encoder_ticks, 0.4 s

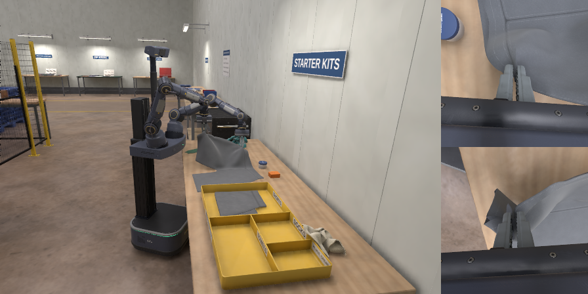R joints -12 27 23 101 -29 69 -67, 406 -61 1088, 0 -1 -100, 90 43 0, 6. L joints -1 63 12 52 -13 59 -61, 670 73 970, 12 -35 -93, -95 -32 0, 4. Torso joints 581. Base. Camera 1079 -1921 1594, -27 92 -30, 96 29 2
1914,2353,2312,3202,1715,2829,1285,6,2037,2767,2189,2635,1904,2724,1356,4,581,0,0,2048

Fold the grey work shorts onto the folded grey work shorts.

1917,2353,2312,3201,1715,2829,1281,6,2035,2770,2188,2629,1903,2726,1357,2,581,16,-33,2048
